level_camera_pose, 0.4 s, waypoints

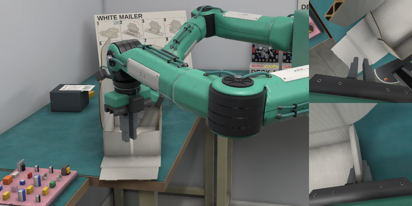R -68 501 1563, -46 89 2, 3 -1 100, 9. L -73 431 1224, 0 100 10, 77 -6 64, 12. Base. Camera 524, -1 27 96, 100 2 0
R483625641454589502503499600009 L482608556500600510577494564012 B500500500

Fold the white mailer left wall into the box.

R482628641453588501502500600004 L481617540499600502524498597000
